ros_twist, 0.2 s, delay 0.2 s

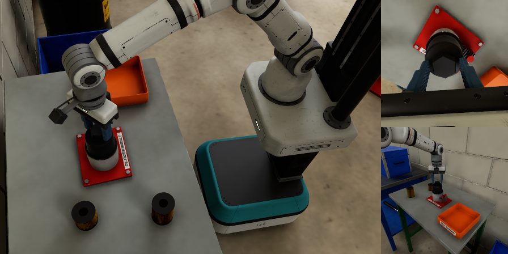R 665 186 157, 0 0 -100, 71 -70 0, 49. Camera 605 702 906, -19 -54 -82, -98 20 10

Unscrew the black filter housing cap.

twist: {linear: {x: 0.000, y: 0.000, z: -0.002}, angular: {x: 0.00, y: 0.00, z: -0.02}}
gripper: {position: 0.009}
